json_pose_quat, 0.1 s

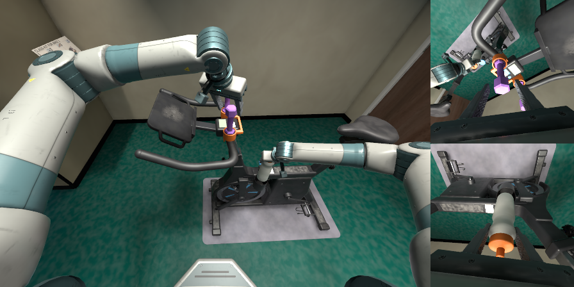R 654 -296 796, 46 -5 -89, 9 100 -1, 63. L 626 -57 1166, 43 -23 -87, 47 88 0, 69. Base. Head 0 47. Camera 137 -2 1506, 68 0 -73, 0 -100 0
{"right": {"position": [0.654, -0.296, 0.796], "rotation": [0.236, 0.044, 0.971, -0.015], "gripper": 0.063}, "left": {"position": [0.626, -0.057, 1.166], "rotation": [0.243, 0.236, 0.939, -0.063], "gripper": 0.069}, "base": [0.000, 0.000, 0.000], "head": [0.000, 0.820]}

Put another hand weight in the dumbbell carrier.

{"right": {"position": [0.654, -0.296, 0.797], "gripper": 0.053}, "left": {"position": [0.603, -0.021, 1.195], "rotation": [0.240, 0.208, 0.947, -0.057]}}
